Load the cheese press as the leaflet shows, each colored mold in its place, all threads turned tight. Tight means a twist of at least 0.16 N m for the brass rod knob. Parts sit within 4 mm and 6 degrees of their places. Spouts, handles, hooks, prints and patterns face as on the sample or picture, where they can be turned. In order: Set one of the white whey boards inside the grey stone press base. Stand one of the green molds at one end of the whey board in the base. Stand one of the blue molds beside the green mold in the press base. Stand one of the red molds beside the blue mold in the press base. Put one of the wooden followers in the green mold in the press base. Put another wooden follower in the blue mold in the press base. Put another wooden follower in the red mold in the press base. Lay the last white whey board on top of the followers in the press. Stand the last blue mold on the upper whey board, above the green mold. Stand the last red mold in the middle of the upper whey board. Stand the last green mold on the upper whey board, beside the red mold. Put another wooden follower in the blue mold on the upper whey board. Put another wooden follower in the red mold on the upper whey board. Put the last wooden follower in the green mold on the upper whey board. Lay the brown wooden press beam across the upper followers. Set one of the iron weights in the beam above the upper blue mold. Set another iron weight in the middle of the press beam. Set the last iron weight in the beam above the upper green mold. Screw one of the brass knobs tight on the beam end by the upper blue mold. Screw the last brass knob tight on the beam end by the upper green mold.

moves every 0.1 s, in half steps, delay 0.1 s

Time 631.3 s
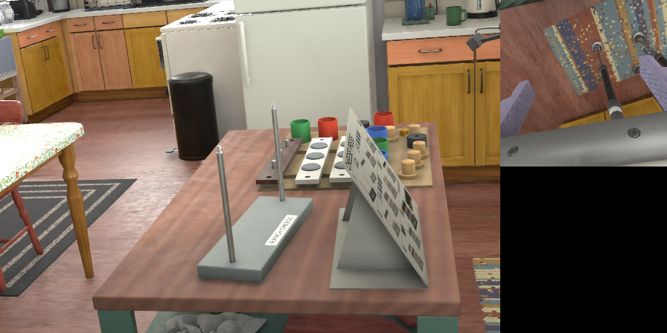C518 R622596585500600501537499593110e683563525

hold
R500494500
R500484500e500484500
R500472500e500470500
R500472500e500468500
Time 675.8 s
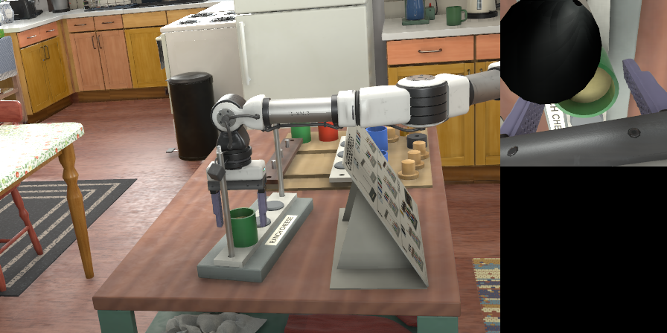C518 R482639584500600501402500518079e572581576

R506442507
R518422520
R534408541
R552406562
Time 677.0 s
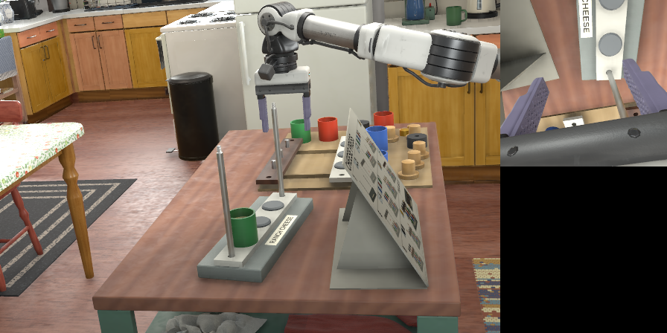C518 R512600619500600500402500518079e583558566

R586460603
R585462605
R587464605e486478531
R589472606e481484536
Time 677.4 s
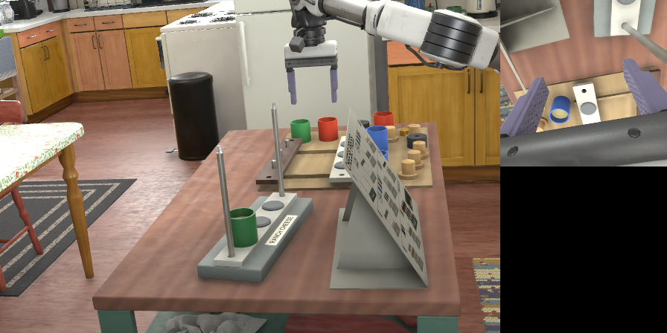C518 R529591638500600500402500518079e584550569

R589482606
R587500607
R586518603
R580544596
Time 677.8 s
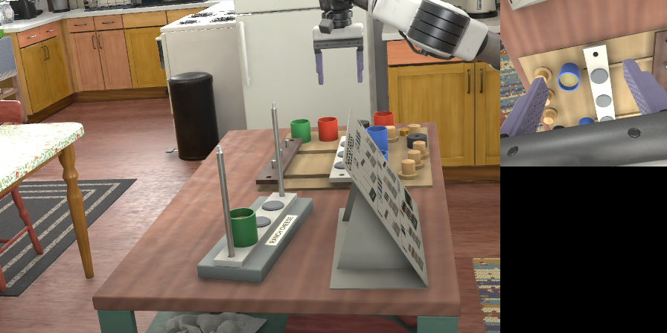C518 R547587659500600500402500518079e580546578

R571568586
R559592573e460538544
R548612555
R533622539
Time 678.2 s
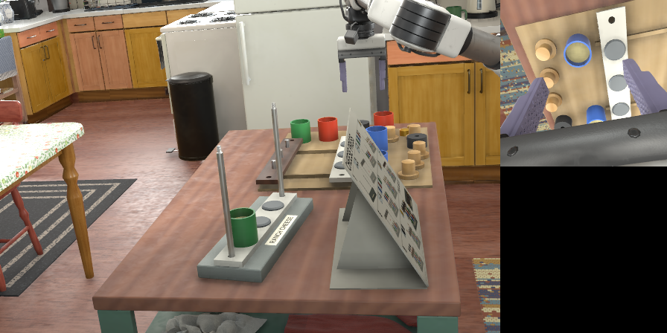C518 R561597675500600499402501518079e573548588

R521626525
R512616515
R506600509
R503574503
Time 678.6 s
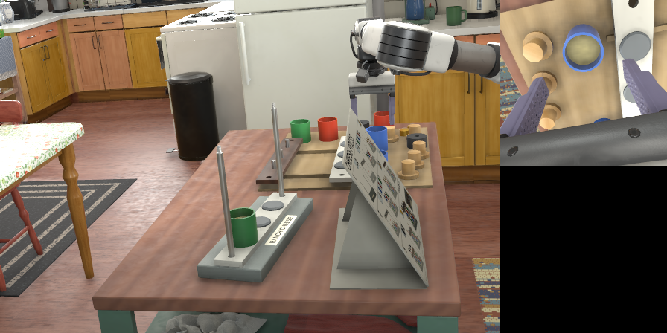C518 R568624683501600500402501518079e567558593

R502550499
R499526498
R500510500
hold
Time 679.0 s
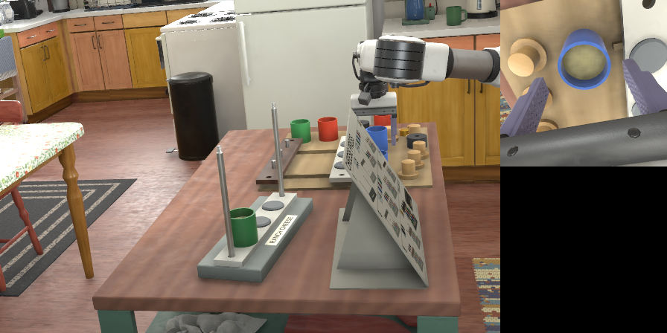C518 R568635683501600500402501519079e566564594

hold
hold
R498510499
R498522499
R498538501
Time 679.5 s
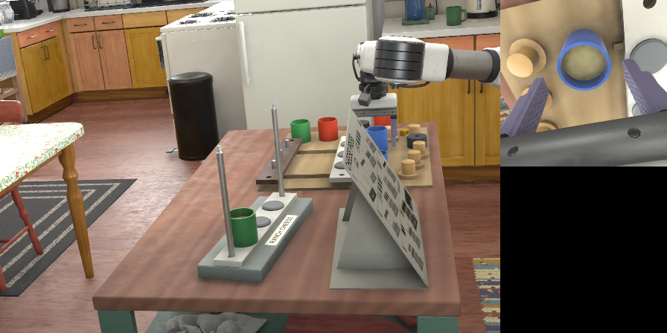C518 R568636683501600500402501518079e566564594

R500546500
R500542500
R502530499
R500514500
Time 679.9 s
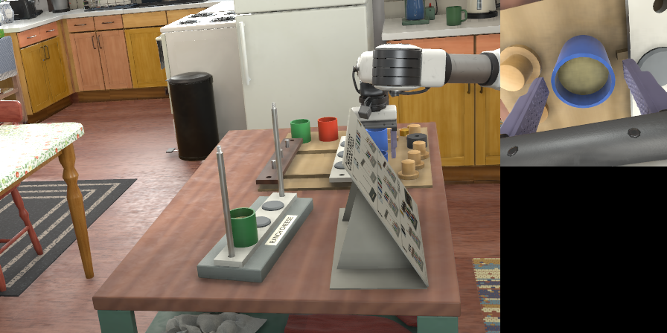C518 R568644683501600500402501518079e565568595

hold
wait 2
R500500500500500500479
hold
hold
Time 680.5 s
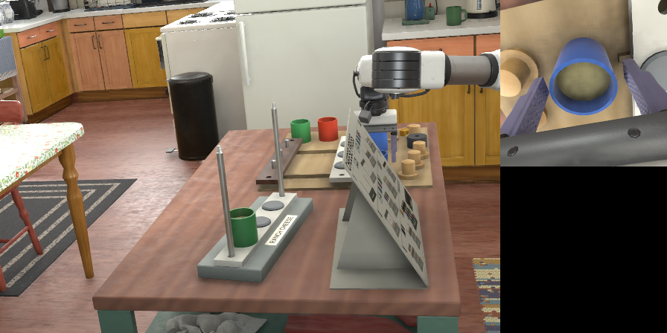C518 R568646683501600500402501518079e565569595

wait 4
R500500500500500500496
hold
hold
R500494500
R500482500
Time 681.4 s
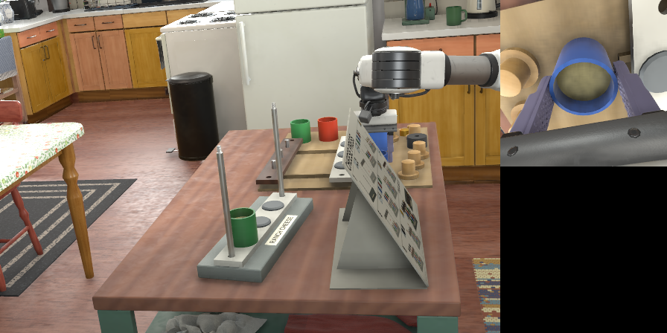C518 R568646683501600500402501518061e564569595

R500462500
R499438498
R495410495
R489388491
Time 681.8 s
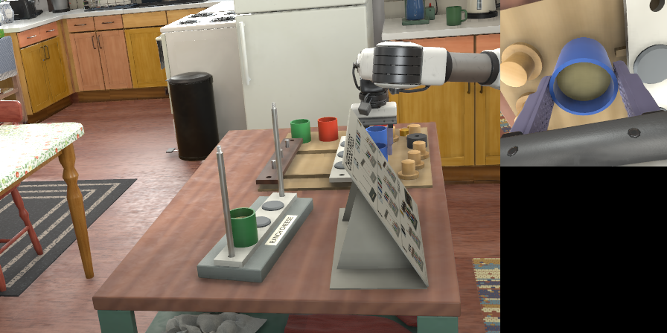C518 R568639683501600500402501518061e565565594

R480376481
R471372471
R457378458
R445388444
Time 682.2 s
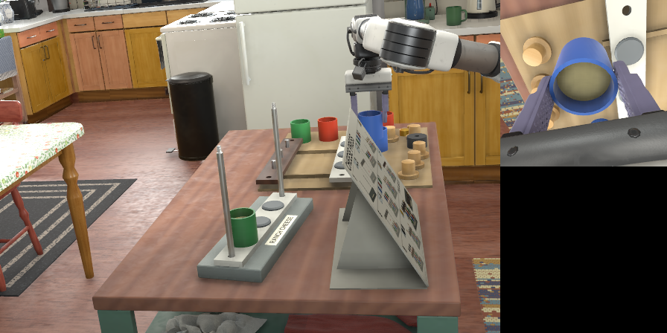C518 R564616679501600500402501518061e570554589

R434404431
R425418421
R416434413500500500500
R411450408
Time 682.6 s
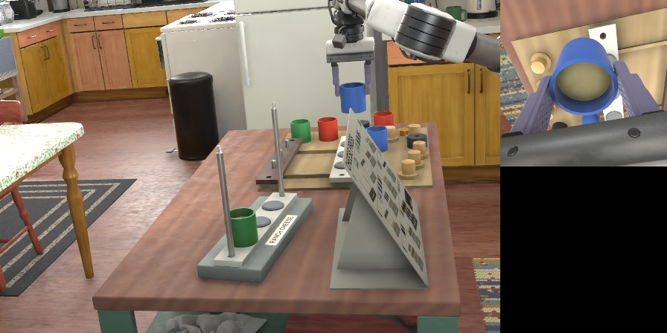C518 R551596667501600500402501518061e577549581

R407466403
R405478402
R402488400
R402496400
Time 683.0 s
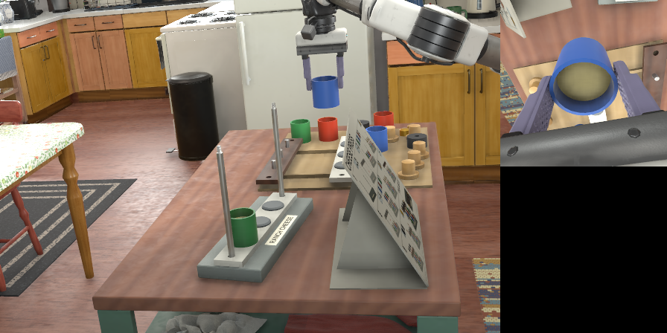C518 R533588648501600501402501519061e580550574

R402508400
R405522402
R408540405
R412558412
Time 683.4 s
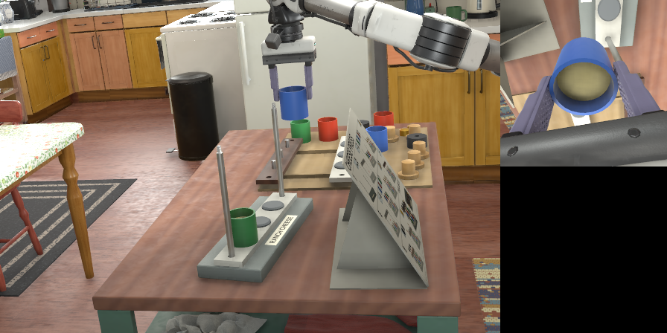C518 R513589628501600501402501519061e580553573

R419578423
R430598432
R444614447
R459624463
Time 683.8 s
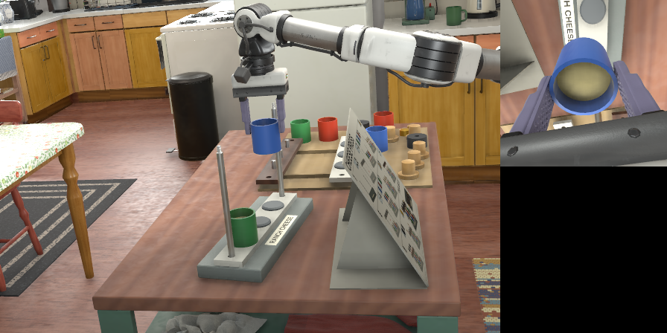C518 R497603612502600501402501518061e576562574

R473620478
R485604490
R493578496
R498552499
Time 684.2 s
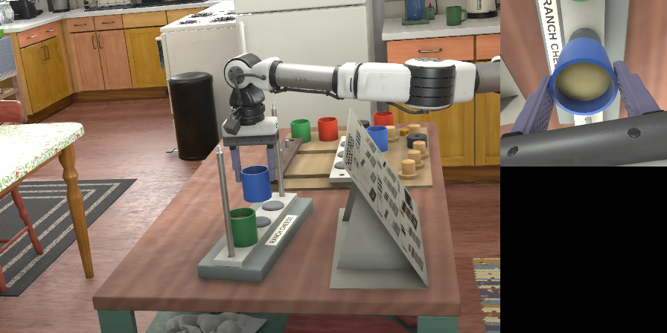C518 R491626606501600501402501519061e574573573

R500528500
R501510502
hold
hold
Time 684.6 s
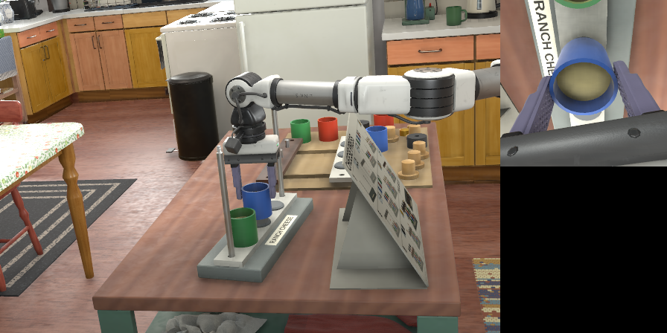C518 R491634606501600501402501519061e574577572

hold
R500502500
R498504499
R498508499
R500510500498500501500
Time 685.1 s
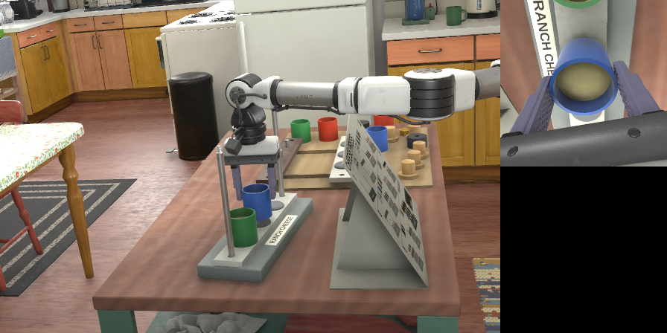C518 R491634606501600501402501519061e574577573

R500512500
R500510500
R500510500
R500510500
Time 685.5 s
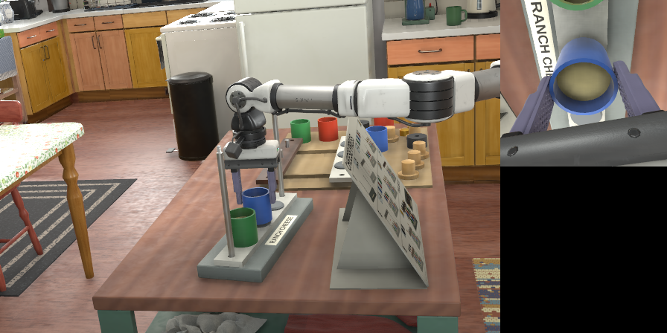C518 R491637606501600500402501519061e574578573

R500510500
R500508500
R500506500
hold
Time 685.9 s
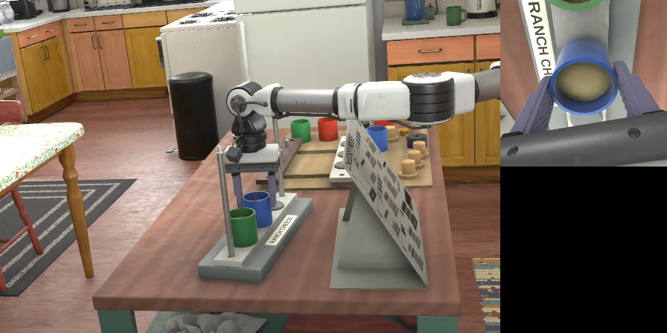C518 R491639606501600500402501519061e574579573

R500502500
hold
hold
R500502500500500500518
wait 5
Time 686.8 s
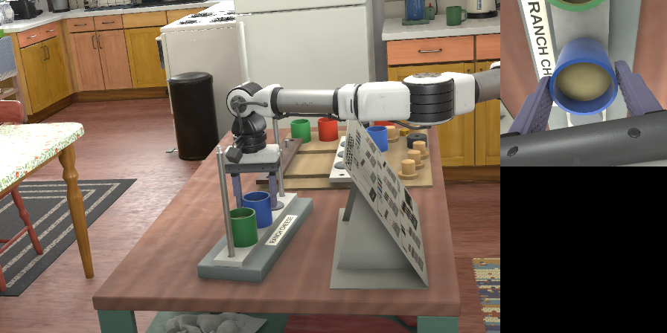C518 R491639606501600501402501519071e574579573

hold
R500500500
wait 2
R500494500
R500482500
R501462502
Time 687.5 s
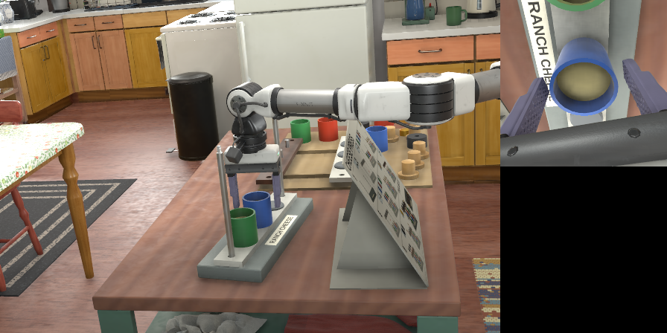C518 R491638606501600501402501519079e574579572

R504438505
R509416518
R517400539
R527400569
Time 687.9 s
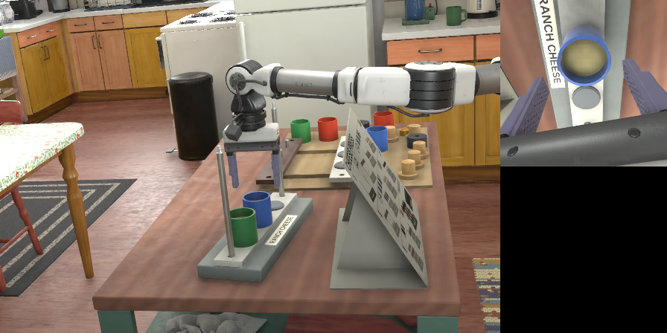C518 R492625608500600501402500518079e574573573

R538414593
R547438612
R550458621e486482531
R551474627
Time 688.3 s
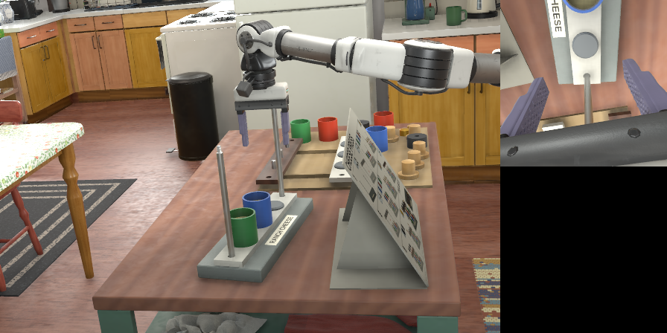C518 R500609627500600500402500519079e574564577

R552486629
R554494628500496500500
R554500628502494499500
R556504628502492499500
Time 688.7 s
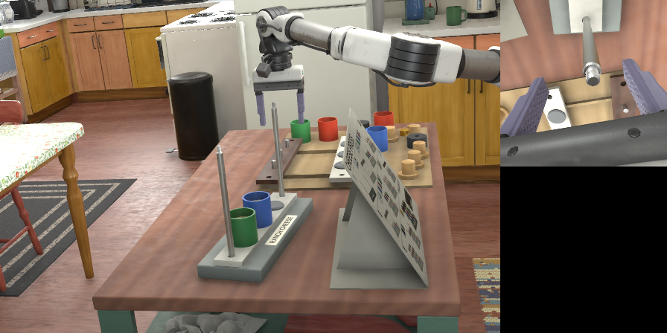C518 R510606652500600500401500517079e570562585

R557506627502492499500
R560504629500490500500
R561504626500488500500
R565504625500486500500
